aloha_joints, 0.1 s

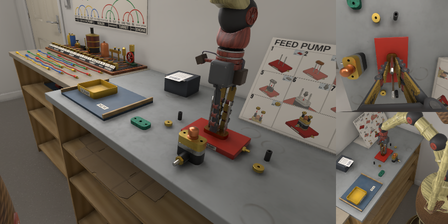R joints -4 33 27 76 0 43 74, 689 44 912, 0 0 -100, 94 34 0, 22. Torso joints 267. Camera 312 -327 1194, 45 77 -45, 88 -48 6
[-0.066, 0.580, 0.463, 1.332, -0.001, 0.759, 1.287, 0.16, 0.267]

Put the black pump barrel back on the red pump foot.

[-0.065, 0.552, 0.452, 1.342, 0.000, 0.787, 1.286, 0.16, 0.267]
